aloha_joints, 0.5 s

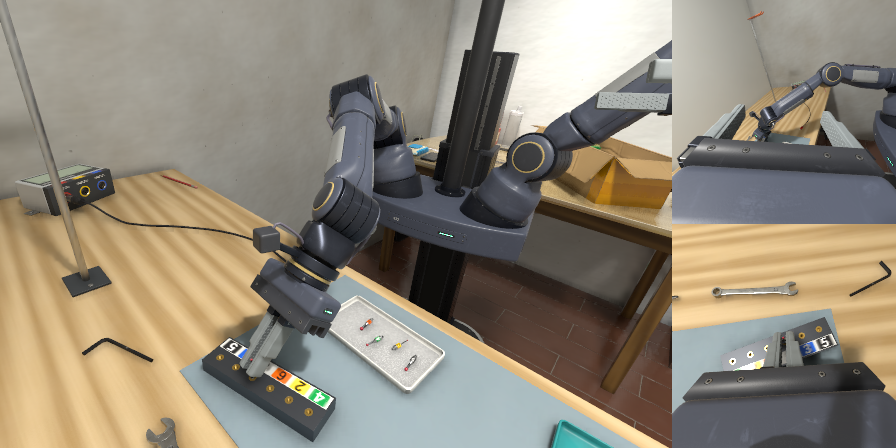R joints -19 79 3 38 120 -47 62, 775 -11 48, 63 -15 -77, -24 -97 0, 6. L joints 69 20 49 84 52 89 58, 456 280 389, 27 -96 -7, -92 -23 -32, 110. Torso joints 463. Camera 994 225 405, -77 -46 -45, -54 84 7
[1.198, 0.343, 0.861, 1.469, 0.903, 1.556, 1.015, 1.00, -0.334, 1.372, 0.059, 0.655, 2.101, -0.816, 1.081, 0.05, 0.463]

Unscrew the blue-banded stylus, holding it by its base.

[1.199, 0.343, 0.861, 1.467, 0.904, 1.558, 1.016, 1.00, -0.011, 1.292, 0.507, 0.804, 2.219, -0.602, 0.076, 0.05, 0.462]
